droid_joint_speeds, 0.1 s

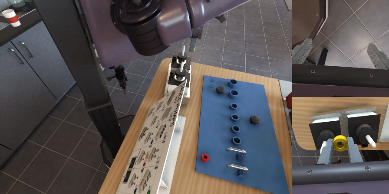R joints 112 17 -107 115 -72 15 44, 371 -16 1050, 0 0 -100, -60 -80 1, 26. L joints -38 4 16 68 -15 -31 -3, 60 330 544, 0 0 -100, 0 100 0, 110. Torso joints 810. Base. Camera -48 -532 1478, 20 59 -78, 93 -36 -3

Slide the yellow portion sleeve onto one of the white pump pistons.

[0.01, -0.54, 0.03, -0.40, 0.07, 0.12, 0.17, 0.81, 0.01, 0.00, 0.00, -0.01, 0.01, 0.01, 0.00, 0.00, 0.003, 0.000, 0.000, 0.00]
